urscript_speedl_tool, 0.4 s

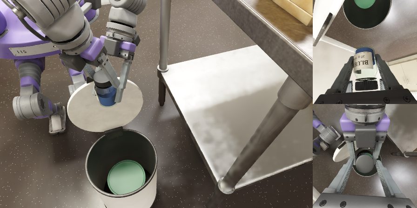R -122 370 372, 14 95 28, 89 0 -45, 58. L -122 428 372, -24 75 -62, 93 0 -36, 53. Camera 1062, 1 78 62, 100 -1 0

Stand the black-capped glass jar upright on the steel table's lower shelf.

speedl(in_tool([-0.001, 0.001, -0.005, 0.00, 0.00, 0.00]), a=5) # right
rq_move(32) # right
speedl(in_tool([0.000, 0.000, 0.000, 0.00, 0.00, 0.00]), a=5) # left
rq_move(126) # left
